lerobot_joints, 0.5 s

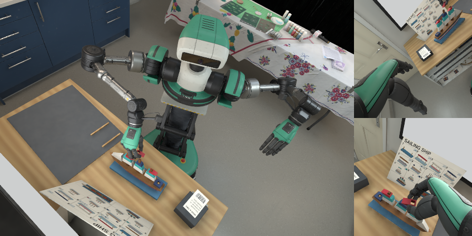R joints 123 59 -103 123 75 -66 82, 492 -126 257, 1 28 -96, 99 -13 -2, 12, tips 15 32 124, 24 59 125, 6 60 125, -10 43 56, -22 42 51. L joints 92 118 -50 120 124 -84 -18, 297 412 364, 0 0 -100, -87 49 1, 96, tips 15 12 123, 21 -106 124, 4 -106 125, -13 -107 122, -28 -104 102. Torso joints 245. Base. Camera 894 -8 1146, -59 -1 -81, -25 95 17
{"right_j1.pos": 122.5, "right_j2.pos": 59.2, "right_j3.pos": -103.1, "right_j4.pos": 122.9, "right_j5.pos": 74.6, "right_j6.pos": -66.5, "right_j7.pos": 81.9, "right_grip.pos": 13, "right_thumb_x.pos": 14.7, "right_thumb_y.pos": 32.3, "right_thumb_z.pos": 124.2, "right_index_x.pos": 23.6, "right_index_y.pos": 58.8, "right_index_z.pos": 125.1, "right_middle_x.pos": 6.2, "right_middle_y.pos": 60.2, "right_middle_z.pos": 124.9, "right_ring_x.pos": -9.9, "right_ring_y.pos": 42.9, "right_ring_z.pos": 55.7, "right_little_x.pos": -21.7, "right_little_y.pos": 41.5, "right_little_z.pos": 51.1, "left_j1.pos": 92.4, "left_j2.pos": 117.9, "left_j3.pos": -50.4, "left_j4.pos": 120.0, "left_j5.pos": 124.0, "left_j6.pos": -84.1, "left_j7.pos": -18.4, "left_grip.pos": 100, "left_thumb_x.pos": 15.0, "left_thumb_y.pos": 12.0, "left_thumb_z.pos": 123.1, "left_index_x.pos": 21.1, "left_index_y.pos": -105.7, "left_index_z.pos": 124.2, "left_middle_x.pos": 4.0, "left_middle_y.pos": -106.2, "left_middle_z.pos": 125.3, "left_ring_x.pos": -12.5, "left_ring_y.pos": -106.9, "left_ring_z.pos": 121.5, "left_little_x.pos": -28.1, "left_little_y.pos": -104.4, "left_little_z.pos": 102.2, "t1.pos": 245.0, "forward.pos": 0.0, "left.pos": 0.0, "turn_left.pos": 0.0}

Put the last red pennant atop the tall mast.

{"right_j1.pos": 121.4, "right_j2.pos": 59.0, "right_j3.pos": -105.5, "right_j4.pos": 125.4, "right_j5.pos": 65.4, "right_j6.pos": -64.3, "right_j7.pos": 103.6, "right_grip.pos": 0, "right_thumb_x.pos": 16.9, "right_thumb_y.pos": 46.0, "right_thumb_z.pos": 120.0, "right_index_x.pos": 22.8, "right_index_y.pos": 51.8, "right_index_z.pos": 123.0, "right_middle_x.pos": 5.6, "right_middle_y.pos": 54.2, "right_middle_z.pos": 122.8, "right_ring_x.pos": -10.1, "right_ring_y.pos": 42.3, "right_ring_z.pos": 56.0, "right_little_x.pos": -21.1, "right_little_y.pos": 40.7, "right_little_z.pos": 51.8, "left_j1.pos": 92.4, "left_j2.pos": 117.8, "left_j3.pos": -50.2, "left_j4.pos": 119.9, "left_j5.pos": 124.0, "left_j6.pos": -84.3, "left_j7.pos": -18.4, "left_grip.pos": 100, "left_thumb_x.pos": 15.0, "left_thumb_y.pos": 12.0, "left_thumb_z.pos": 123.1, "left_index_x.pos": 21.1, "left_index_y.pos": -105.7, "left_index_z.pos": 124.2, "left_middle_x.pos": 4.0, "left_middle_y.pos": -106.2, "left_middle_z.pos": 125.3, "left_ring_x.pos": -12.6, "left_ring_y.pos": -106.9, "left_ring_z.pos": 121.5, "left_little_x.pos": -28.1, "left_little_y.pos": -104.4, "left_little_z.pos": 102.2, "t1.pos": 244.3, "forward.pos": 0.1, "left.pos": -0.1, "turn_left.pos": 0.0}
